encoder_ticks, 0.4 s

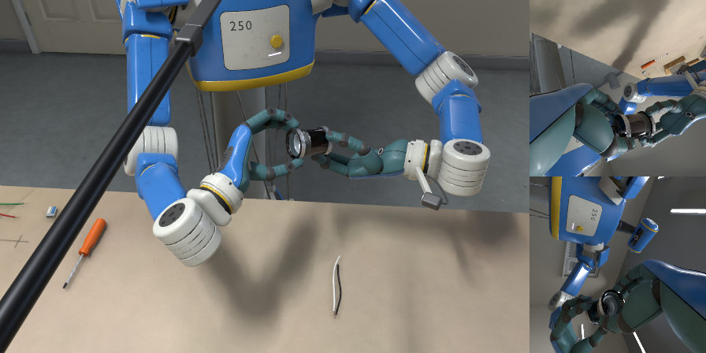R joints 50 16 -1 66 133 -110 -112, 534 -48 267, -15 97 -20, -80 0 60, 44, tips 16 17 125, 21 76 125, 4 75 125. L joints 53 37 -37 74 145 -91 120, 528 9 252, -30 -80 52, 53 31 79, 38, tips 16 -19 124, 21 -71 125, 4 -73 125. Torso joints 645. Base. Camera 1058 -234 742, -69 19 -70, 27 96 0
2613,2235,2035,2796,3557,792,775,44,16,17,125,21,76,125,4,75,125,2645,2465,1625,2894,3692,1008,3411,38,16,-19,124,21,-71,125,4,-73,125,645,0,0,2048

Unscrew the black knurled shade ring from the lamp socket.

2639,2259,2000,2780,3559,759,683,29,16,33,122,20,66,124,4,69,124,2644,2465,1626,2893,3692,1007,3409,23,17,-48,116,20,-54,120,5,-61,122,646,0,0,2048
